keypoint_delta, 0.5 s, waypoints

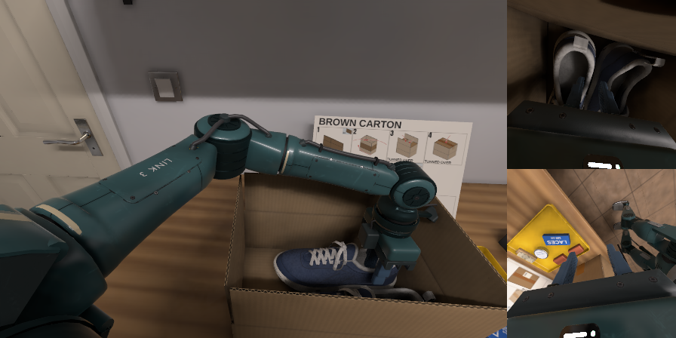R 468 369 42, -18 98 10, -46 1 -89, 55. L 246 453 245, 1 99 -15, -4 -15 -99, 28. Base. Head 27 38. Camera 551, 0 62 79, 100 0 0

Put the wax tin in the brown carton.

R500500500 L491375489499499497500500506 B500500500
